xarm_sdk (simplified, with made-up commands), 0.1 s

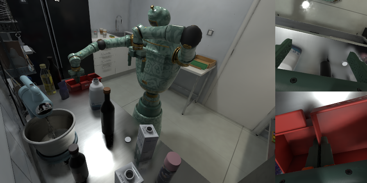R 567 -389 63, 2 -1 -100, -100 -6 -1, 3. L 344 56 326, 0 0 -100, 0 100 0, 110. Base. Camera 908 593 655, -63 -55 -56, -71 70 11
right.set_servo_cartesian([567.3, -388.9, 62.5, -179.2, -0.6, -86.8])
right.set_gripper_position(21)
left.set_servo_cartesian([344.4, 55.7, 326.2, 179.9, -0.1, -180.0])
left.set_gripper_position(850)
base.move(0.0, 0.0, 0.0)

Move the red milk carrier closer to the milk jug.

right.set_servo_cartesian([567.6, -388.7, 48.3, -179.7, -0.4, -89.1])
right.set_gripper_position(0)
left.set_servo_cartesian([344.1, 55.8, 326.3, 179.9, 0.0, -180.0])
base.move(0.1, -0.1, 0.0)
